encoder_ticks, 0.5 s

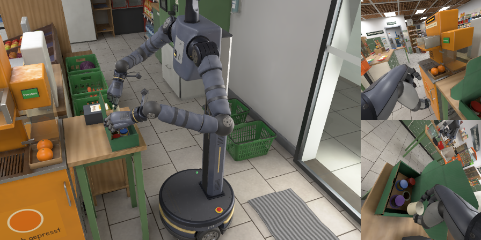R joints 34 41 -54 118 44 -62 -13, 463 -90 154, 25 -10 -96, 36 93 0, 19, tips 15 23 124, 16 68 126, 7 45 62, -10 43 56, -22 42 51. L joints -1 46 6 116 66 -49 15, 520 281 263, 26 -51 -82, -94 5 -33, 37, tips 15 -11 125, 15 -83 125, 6 -44 75, -10 -40 67, -22 -39 60. Torso joints 870. Base. Camera 620 1450 1017, -28 -80 -54, -94 33 -1
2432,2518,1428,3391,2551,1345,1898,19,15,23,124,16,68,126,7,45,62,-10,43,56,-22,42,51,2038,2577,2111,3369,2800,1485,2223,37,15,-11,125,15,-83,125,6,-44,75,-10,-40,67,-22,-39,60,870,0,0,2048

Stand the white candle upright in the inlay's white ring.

2495,2392,1343,3170,2698,1431,1607,3,17,40,120,18,52,121,7,44,63,-10,43,56,-22,42,51,2037,2577,2112,3371,2800,1485,2224,37,15,-10,125,15,-83,125,6,-44,75,-10,-41,66,-21,-40,59,870,0,0,2048
